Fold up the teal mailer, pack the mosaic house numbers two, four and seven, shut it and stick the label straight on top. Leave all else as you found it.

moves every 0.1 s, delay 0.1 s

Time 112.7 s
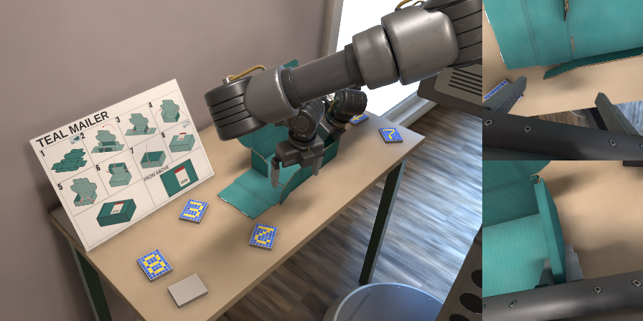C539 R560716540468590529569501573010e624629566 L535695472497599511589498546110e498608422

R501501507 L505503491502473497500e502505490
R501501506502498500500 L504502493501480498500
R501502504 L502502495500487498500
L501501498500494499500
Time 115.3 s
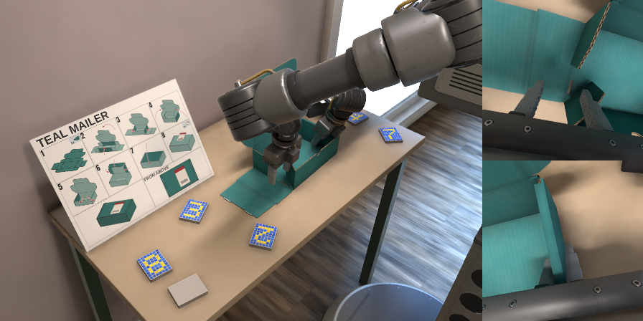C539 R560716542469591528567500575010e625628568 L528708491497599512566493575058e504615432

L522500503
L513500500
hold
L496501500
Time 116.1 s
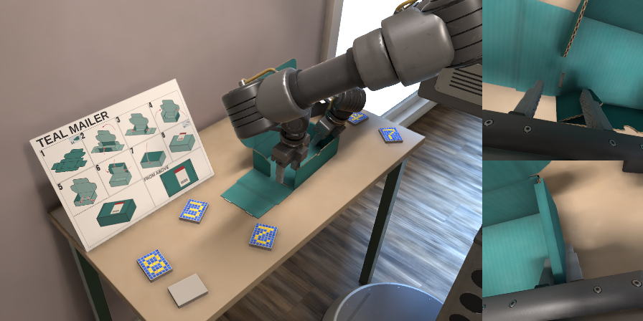C539 R560716542469591527566500575010e624628568 L531708492497599512566493575058e505616435

L457503476498503500500
L456505469496505499500e487486474
L454505464495506499500e487484475
L453504463495506499500e489485476
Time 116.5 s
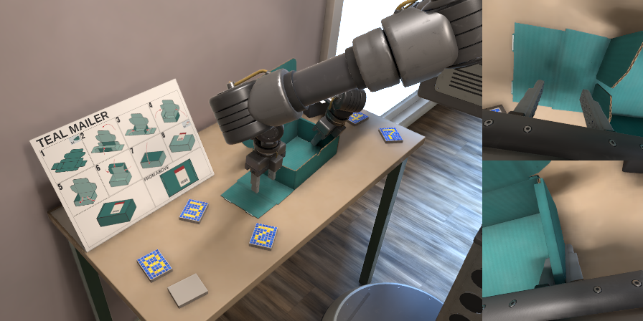C539 R560716542468591527566501575010e625628568 L513709481498600508570495572058e500612425

L455505464496506500500e492488478
L458505466496506500500
L463504470496506499500
L472503478497504499500
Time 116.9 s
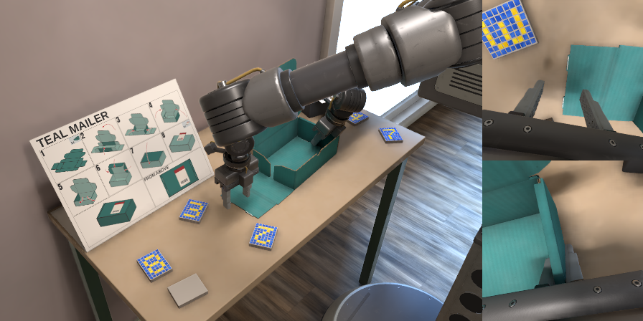C539 R560716542468591527566501575009e625627568 L495711467499600503575499566058e497606416

L482502486498502500500
L492501493
L497500498499501500500
hold
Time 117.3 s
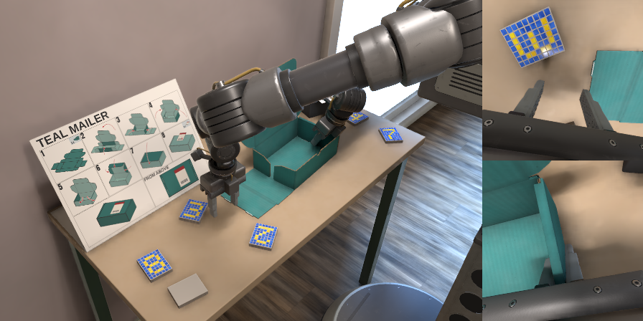C539 R560716542468591527566501575009e625627568 L489711461500600500578500563058e496605413

hold
hold
L500503501
L501506501
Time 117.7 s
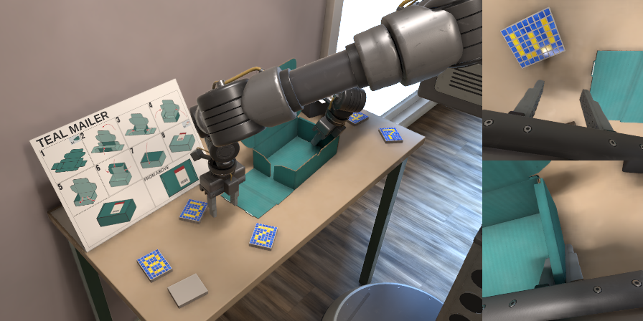C539 R560716542468591527566501575009e625627568 L488711461500600500578500563058e496605414

L501511502500499500500
L501513502
L502513503
L504511505
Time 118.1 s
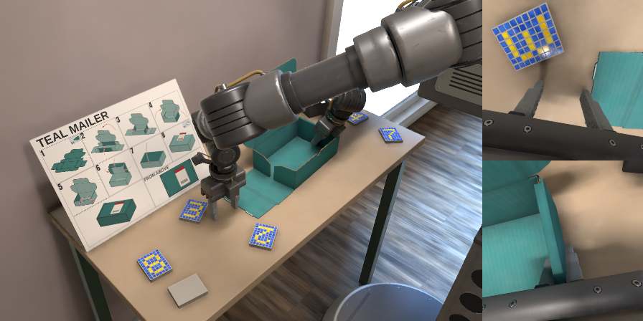C539 R560716542469591527566501575009e625627568 L489716462500600500577500564058e497607415

L505507506
L504502506
L504499505501500501500
L503496505503500503500
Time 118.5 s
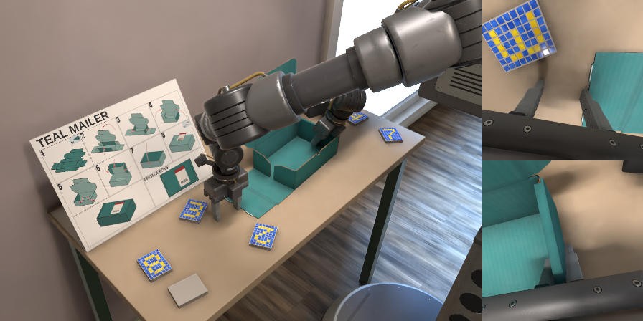C539 R560716542468591527566501575009e625627568 L491718463500600500577500564058e498609417

L503491505505500506500
L503488505508500508500e496493478
L504486505511500511500e497493471
L504485506512499512500
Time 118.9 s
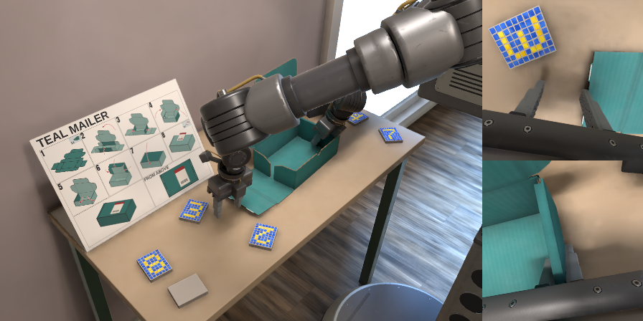C539 R560716542469591527566500575009e625627568 L491713464487599509577504564057e497607408

L506484505512496510500
L507485505511493507500
L508487504509489503500
L508489504508486499500
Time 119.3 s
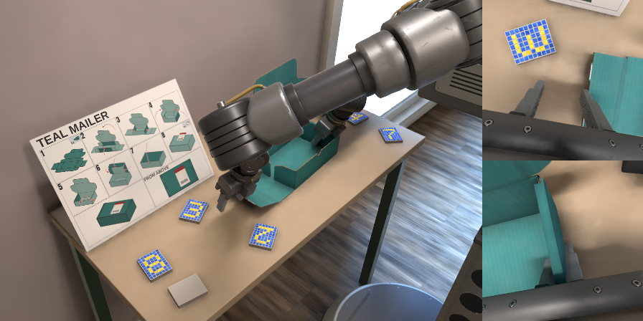C539 R560716542469591527566500575009e625627569 L493708465475595520571504570058e497606400

L509489505506486496500
L510489507505489494500
L511490512504496493500
L513493518503503492500
